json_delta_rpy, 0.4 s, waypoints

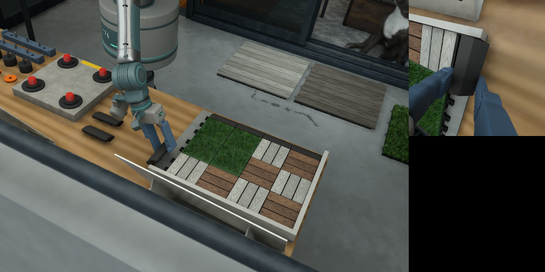R 427 635 43, -14 35 -93, 28 -88 -38, 43. Base. Camera 993 1304 919, -55 -47 -68, -71 70 8

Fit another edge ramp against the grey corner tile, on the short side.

{"arm": {"position": {"x": -3.4, "y": 19.3, "z": -15.8}, "rotation": {"roll": 0.5, "pitch": -0.2, "yaw": 0.5}, "grip": 0.36}, "base": {"forward": 0.2, "left": 0.1, "turn_left": 0.0}}
